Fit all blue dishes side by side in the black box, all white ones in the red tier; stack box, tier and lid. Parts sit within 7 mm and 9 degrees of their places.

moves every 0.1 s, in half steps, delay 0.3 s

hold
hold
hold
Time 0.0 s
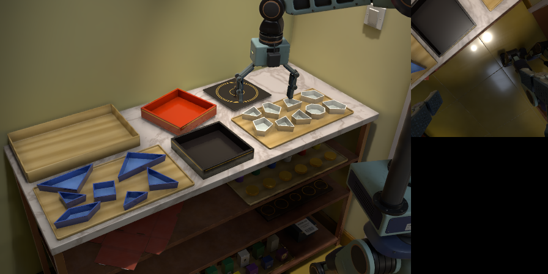C536 R550672534500600500598500517138e632587507

Re504500511
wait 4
B500502501
B500504502
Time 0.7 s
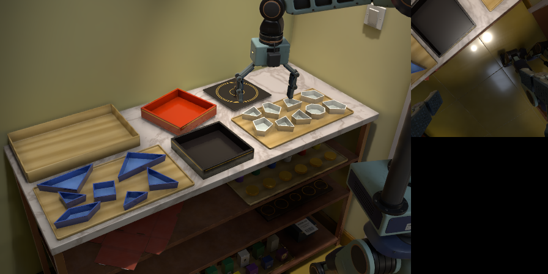C536 R550672534500600500599500517138e632587508

B501507504
B501511506
B501514507
B501516508
B502519510
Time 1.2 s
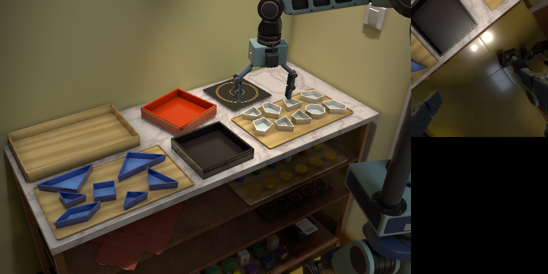C536 R548672533500600500598500518138e630587508

B502522512
B502524513
B501526514
B502529515
B502531516
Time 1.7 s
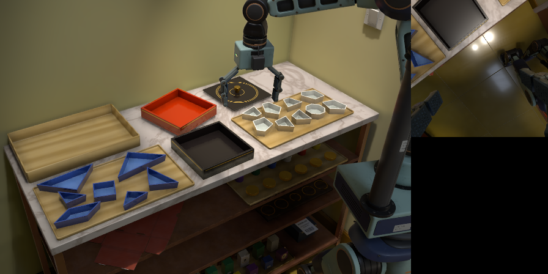C536 R537672528500600500598500521138e620587506

B502532517
B502534518
B503536519
B503537520
B502537520
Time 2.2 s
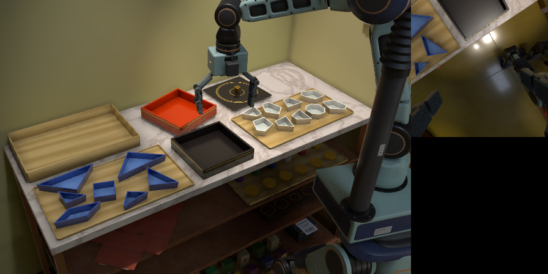C536 R519672519500600500596500527138e603587502

B502538520
B502538520
B503539520
B503538520
B503538520
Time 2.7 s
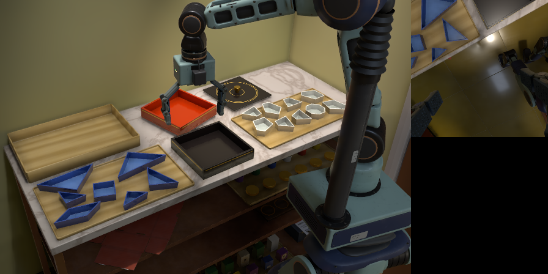C536 R497672505500600500594500534138e582587495

B502537520
B502537520
B502536519
B502535518
B502533518
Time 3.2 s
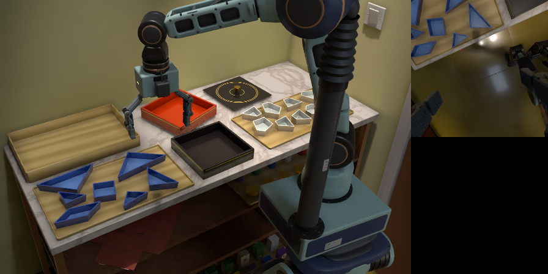C536 R475672490500600500591500542138e561587486

B502532517
B502530516
B502528514
B502525513
B502522512
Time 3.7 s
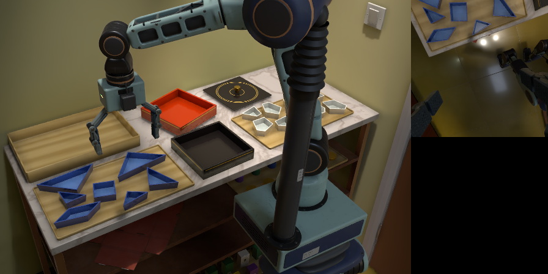C536 R456672475500600500588500548138e542587477

B502520511
B501518510
B501515508
B501512506
B501509505
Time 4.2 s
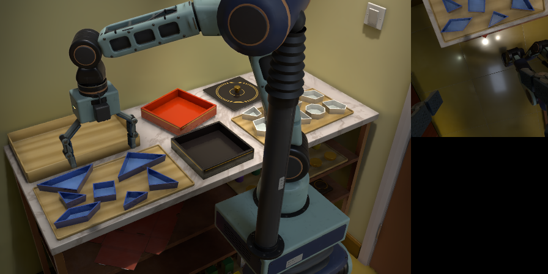C536 R444672463500600500585500552138e529587470

B501506503
B500503502
hold
hold
hold
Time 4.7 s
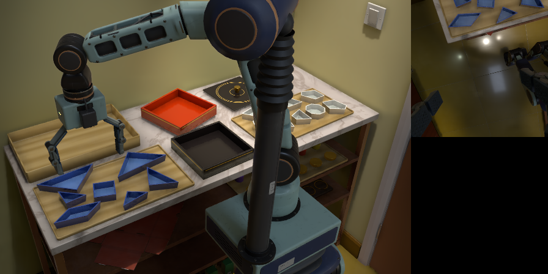C536 R438672457500600500584500554138e524587466

R499502502
R494512513500504500500
R487524531500510500500
R477542553499516502500
R467556571497520503460
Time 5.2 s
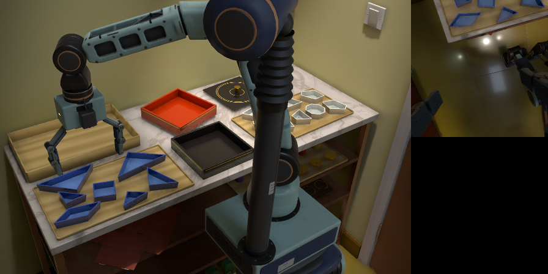C536 R438672457500600500584500554138e524587466

R465564577497524503460
R465566580500524503460
R465564580500524503460
R463562579499524504460
R465564580501524506460
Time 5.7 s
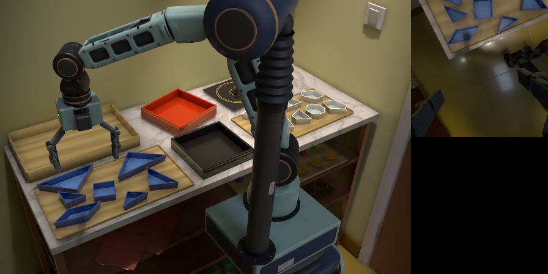C536 R431684472499600498592501540127e516590470

R465566580502524504460
R465562577500524503460
R465564580500524503460
R465564577501524506472
R465564577501524506500
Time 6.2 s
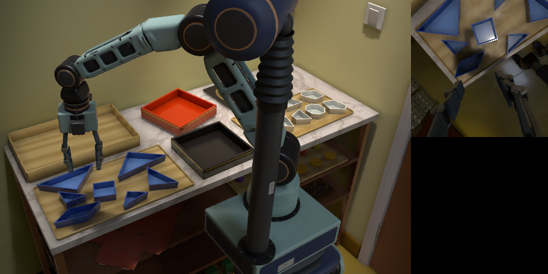C536 R421702494496600499598504518056e502598478

R466564576502524504500
R466568576502524504500
R471568564502518504500
R479566547500514503500
R488550524500508503500
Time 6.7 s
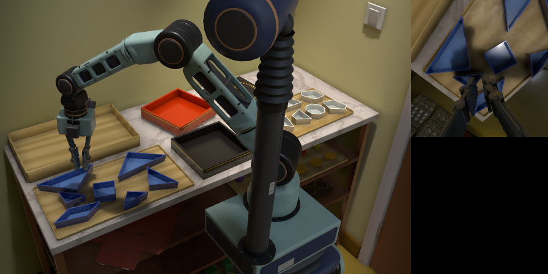C536 R412720516494600500600506495013e489611488

R496530507
R500512500
hold
hold
hold
